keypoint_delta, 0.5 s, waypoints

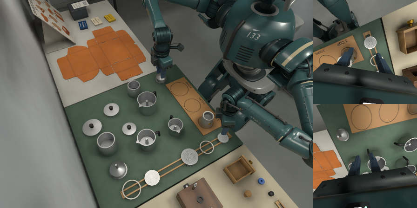R 21 709 676, 0 100 0, 49 0 -87, 26. L 294 796 448, 9 100 0, -11 1 -99, 66. Base. Camera 1674, 0 82 58, 100 0 0

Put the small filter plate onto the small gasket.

R499500501501501498501500498 L511548479521499499506500500 B500500500
